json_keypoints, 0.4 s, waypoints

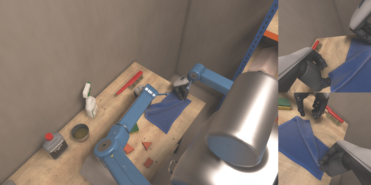R 445 -566 42, -34 1 -94, 94 0 -34, 0, tips 22 54 178, 32 73 179, 5 70 178, -18 70 173, -39 73 155. L 610 -358 71, -6 6 -100, -76 64 9, 44, tips 21 -34 176, 30 -99 178, 6 -99 178, -18 -100 173, -39 -103 155. Camera 123 358 1401, 35 -46 -82, -79 -62 1
{"right": {"points": [486.3, -567.3, 154.6, 435.8, -566.5, 45.3, 454.6, -566.4, 38.4], "thumb": [21.9, 54.5, 177.5], "index": [32.0, 73.1, 179.0], "middle": [5.0, 70.4, 177.9], "ring": [-17.6, 69.8, 172.9], "little": [-39.2, 72.9, 155.5]}, "left": {"points": [616.7, -365.3, 190.9, 585.2, -337.1, 74.1, 634.0, -378.1, 68.6], "thumb": [21.0, -34.0, 176.4], "index": [29.8, -99.4, 178.3], "middle": [5.5, -99.3, 177.8], "ring": [-17.9, -99.5, 172.7], "little": [-38.8, -103.0, 155.1]}}

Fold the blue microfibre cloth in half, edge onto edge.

{"right": {"points": [486.5, -567.9, 154.1, 435.9, -567.0, 44.9, 454.7, -566.9, 38.0], "thumb": [24.4, 87.7, 164.1], "index": [28.4, 54.6, 170.7], "middle": [6.2, 61.5, 173.4], "ring": [-17.6, 70.4, 172.8], "little": [-39.1, 72.9, 155.5]}, "left": {"points": [610.0, -374.7, 151.3, 582.7, -348.0, 33.1, 631.6, -389.1, 29.8], "thumb": [21.0, -34.2, 176.4], "index": [30.2, -98.9, 178.5], "middle": [5.5, -99.7, 178.0], "ring": [-17.9, -99.7, 172.8], "little": [-38.8, -103.2, 155.1]}}
